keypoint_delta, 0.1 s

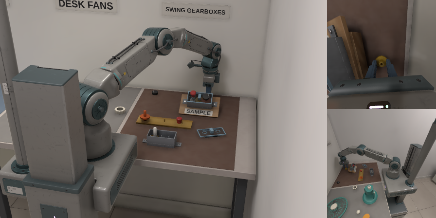R 207 827 1636, 0 100 2, 20 -2 98, 26. Base. Camera 856, 0 48 88, 100 0 0

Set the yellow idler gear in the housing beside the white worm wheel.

R500500501505500524495501473 B500500500
